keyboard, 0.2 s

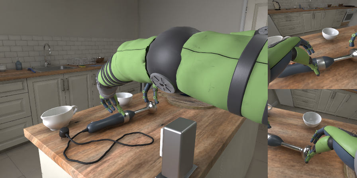R 99 296 934, -14 93 -33, -63 18 76, 65, tips 16 3 145, 23 82 144, 5 84 144. L -72 302 783, 36 87 35, 69 1 -73, 70, tips 15 2 145, 23 -83 144, 6 -84 144. Camera 363, 0 24 97, 100 0 0

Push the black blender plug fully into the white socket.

R> d7 r32 s7 k2 l1 z15 thumb 0 -5 3 index 0 8 0 middle 0 6 0 L> a11 r27 s16 i1 q1 x1
